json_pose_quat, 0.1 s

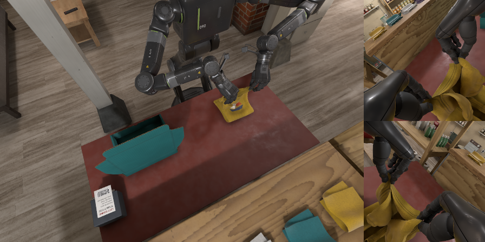R 415 -64 154, -3 12 -99, 90 43 2, 0, tips 14 41 123, 23 52 126, 6 46 124, -12 47 121, -28 49 110. L 415 74 154, -3 -12 -99, -91 42 -2, 1, tips 16 -36 125, 22 -51 126, 2 -51 125, -12 -47 122, -28 -48 110. Base. Camera 826 -492 932, -45 17 -88, 44 90 -5
{"right": {"position": [0.415, -0.064, 0.154], "rotation": [0.045, -0.534, -0.843, -0.041], "gripper": 0.000, "thumb": [0.014, 0.041, 0.123], "index": [0.023, 0.052, 0.126], "middle": [0.006, 0.046, 0.124], "ring": [-0.012, 0.047, 0.121], "little": [-0.028, 0.049, 0.110]}, "left": {"position": [0.415, 0.074, 0.154], "rotation": [0.046, 0.539, -0.840, 0.044], "gripper": 0.001, "thumb": [0.016, -0.036, 0.125], "index": [0.022, -0.051, 0.126], "middle": [0.002, -0.051, 0.125], "ring": [-0.012, -0.047, 0.122], "little": [-0.028, -0.048, 0.110]}, "base": [0.000, 0.000, 0.000]}

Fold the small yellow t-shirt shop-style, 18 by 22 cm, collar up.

{"right": {"position": [0.441, -0.064, 0.168], "rotation": [0.042, -0.534, -0.843, -0.048], "thumb": [0.019, 0.073, 0.106], "index": [0.018, 0.029, 0.115], "middle": [0.005, 0.040, 0.121], "little": [-0.028, 0.050, 0.110]}, "left": {"position": [0.441, 0.074, 0.168], "rotation": [0.042, 0.538, -0.840, 0.048], "gripper": 0.000, "thumb": [0.020, -0.075, 0.106], "index": [0.018, -0.030, 0.116], "middle": [0.004, -0.041, 0.120], "little": [-0.028, -0.049, 0.109]}}
